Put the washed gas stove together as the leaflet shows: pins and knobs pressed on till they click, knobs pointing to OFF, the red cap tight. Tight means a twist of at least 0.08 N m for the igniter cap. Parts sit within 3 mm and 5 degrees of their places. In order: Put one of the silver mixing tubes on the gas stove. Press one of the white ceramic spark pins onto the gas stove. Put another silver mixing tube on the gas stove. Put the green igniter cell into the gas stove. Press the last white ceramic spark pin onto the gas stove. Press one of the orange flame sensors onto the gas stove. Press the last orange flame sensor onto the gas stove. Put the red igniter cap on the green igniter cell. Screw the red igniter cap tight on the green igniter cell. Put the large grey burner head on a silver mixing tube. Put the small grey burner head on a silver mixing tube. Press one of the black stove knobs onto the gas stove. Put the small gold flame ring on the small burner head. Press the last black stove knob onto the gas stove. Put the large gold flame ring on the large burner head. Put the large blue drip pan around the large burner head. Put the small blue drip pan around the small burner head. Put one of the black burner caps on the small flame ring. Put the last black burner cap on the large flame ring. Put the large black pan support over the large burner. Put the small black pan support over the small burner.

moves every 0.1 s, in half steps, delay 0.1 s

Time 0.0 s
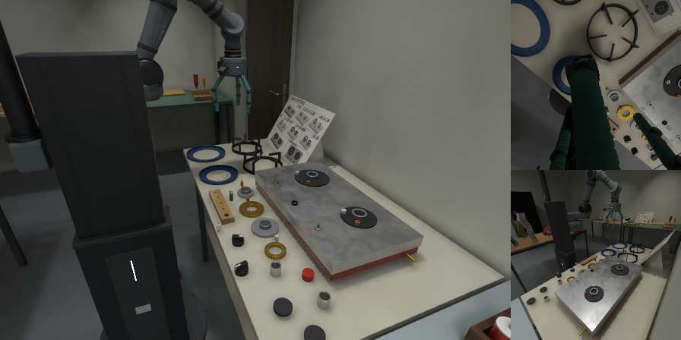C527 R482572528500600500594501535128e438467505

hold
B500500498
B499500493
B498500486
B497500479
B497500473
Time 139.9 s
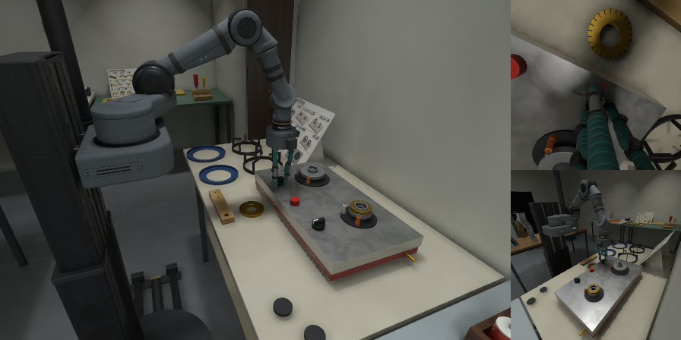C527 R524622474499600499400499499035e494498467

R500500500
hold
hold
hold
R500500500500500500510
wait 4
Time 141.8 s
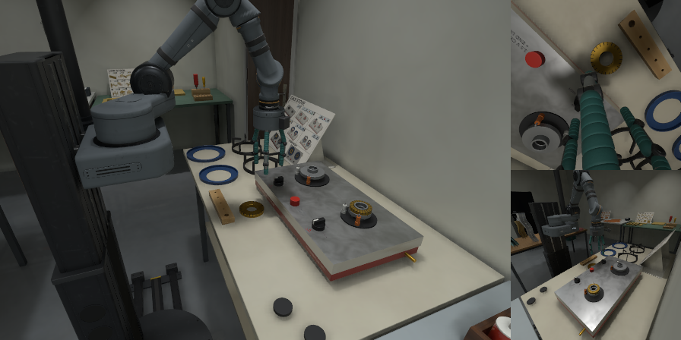C527 R509604465501600500413501450095e479479461

R439550462499424501500
R462566476497434503500
R483570489497448503500
R494556497499470501500
R500536500
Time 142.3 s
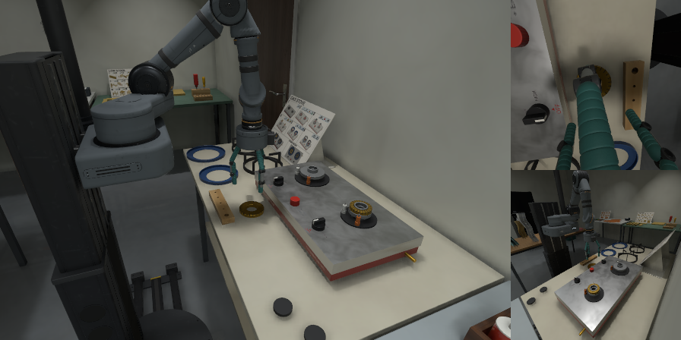C527 R499619459499600500450499413104e485486459

R500516500500500500500e493520501
R500506500e486512500
Re492504500
hold
hold
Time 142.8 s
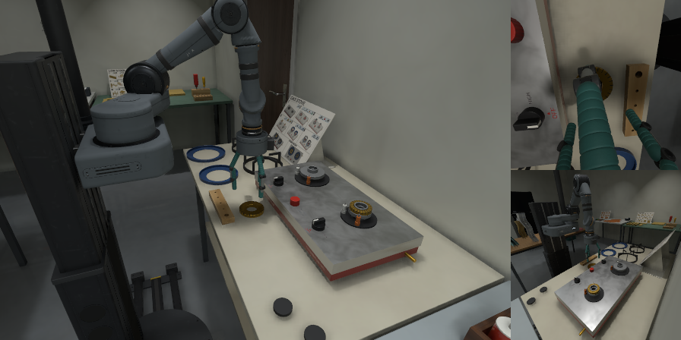C527 R500622459499600500451499413104e486491459

hold
R499514499
R500532500
R500548500
R500556500
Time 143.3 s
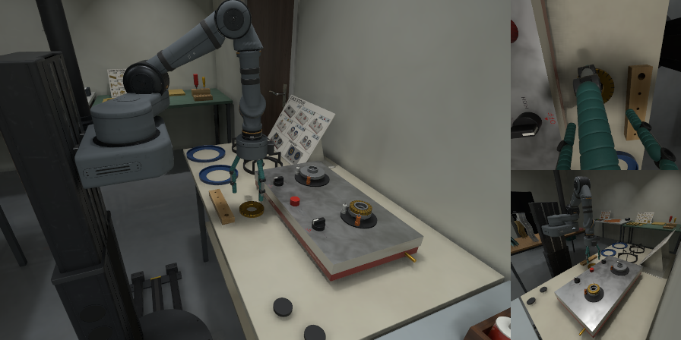C527 R500628459499600500451499413104e489496459

R500558500
R500556500
R500548500
R500536500
R501518501
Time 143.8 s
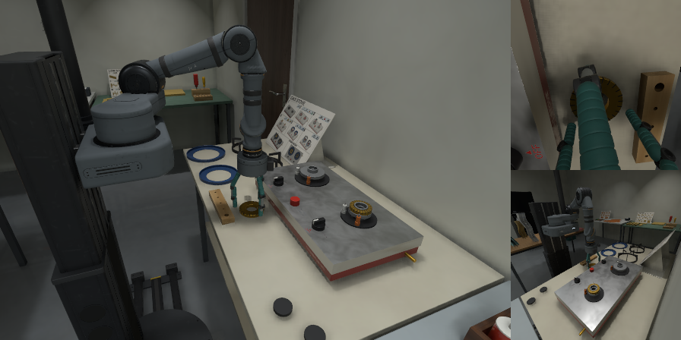C527 R499642459499600500451499413104e491509459

R500506500
hold
hold
hold
R501500501500500500460
R500500500500500500460
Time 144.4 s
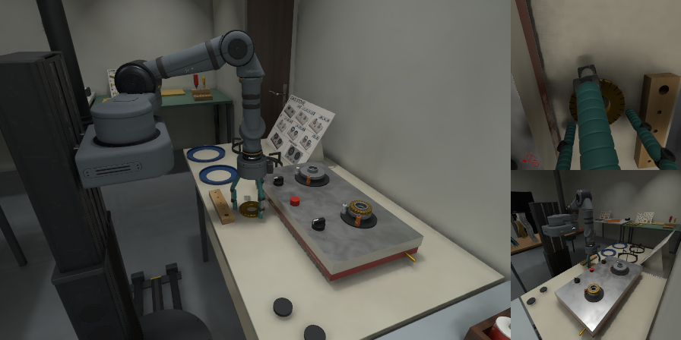C527 R499643459499600500451499413104e490510459

R500500500500500500460
R500500500500500500460
R500500500500500500460
R500500500500500500490
R500500500500500500490
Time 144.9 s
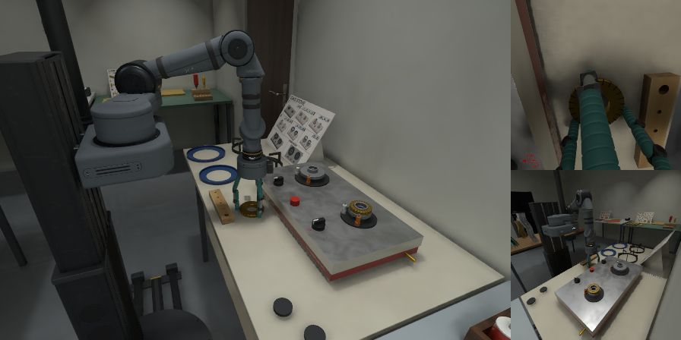C527 R499643459499600500451499413088e490510459

R500500500500500500490
hold
hold
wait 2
R500482500
R500460500
